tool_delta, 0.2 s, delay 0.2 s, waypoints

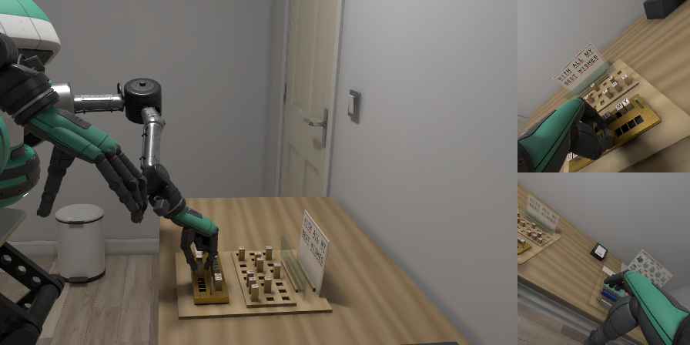R -206 240 682, 0 100 0, 99 0 11, 96, tips 15 -12 123, 21 106 124, 4 106 125, -13 107 122, -28 104 102. L -107 524 1145, 1 100 2, -98 2 -20, 3, tips 16 -34 124, 16 -59 125, 7 -45 63, -10 -43 56, -22 -42 50. Base. Camera 579, 1 26 97, 100 -4 0

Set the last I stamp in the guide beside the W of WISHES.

R500500500 L500500503500500500504t500503500i500499500m500500500r500501500l500500500 B500500500
